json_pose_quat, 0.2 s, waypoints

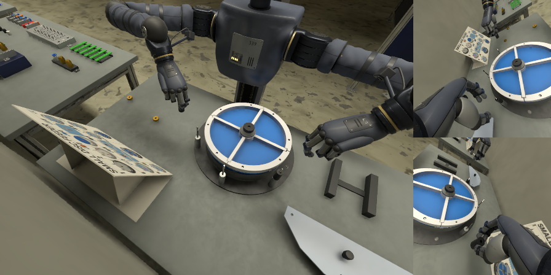R 439 -90 198, -1 -1 -100, 53 85 -1, 13, tips 16 34 124, 24 62 125, 6 62 125, -10 42 56, -22 42 51. L 441 350 243, 1 0 -100, -50 87 0, 29, tips 15 -25 124, 23 -69 126, 6 -68 125, -10 -40 66, -21 -39 59. Base. Camera 815 230 641, -52 -30 -80, -51 86 1
{"right": {"position": [0.439, -0.090, 0.198], "rotation": [0.004, -0.275, -0.961, 0.004], "gripper": 0.013, "thumb": [0.016, 0.034, 0.124], "index": [0.024, 0.062, 0.125], "middle": [0.006, 0.062, 0.125], "ring": [-0.010, 0.042, 0.056], "little": [-0.022, 0.042, 0.051]}, "left": {"position": [0.441, 0.350, 0.243], "rotation": [0.003, -0.259, 0.966, -0.001], "gripper": 0.029, "thumb": [0.015, -0.025, 0.124], "index": [0.023, -0.069, 0.126], "middle": [0.006, -0.068, 0.125], "ring": [-0.010, -0.040, 0.066], "little": [-0.021, -0.039, 0.059]}, "base": [0.000, 0.000, 0.000]}

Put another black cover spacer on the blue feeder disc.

{"right": {"position": [0.456, -0.018, 0.187], "rotation": [0.002, -0.369, -0.929, 0.004], "gripper": 0.000, "thumb": [0.017, 0.052, 0.117], "index": [0.023, 0.052, 0.122], "middle": [0.005, 0.054, 0.121], "ring": [-0.011, 0.042, 0.056]}, "left": {"position": [0.441, 0.349, 0.243], "rotation": [-0.002, -0.263, 0.965, -0.003], "thumb": [0.015, -0.024, 0.124], "index": [0.024, -0.069, 0.126], "middle": [0.006, -0.069, 0.125], "ring": [-0.010, -0.041, 0.065]}}
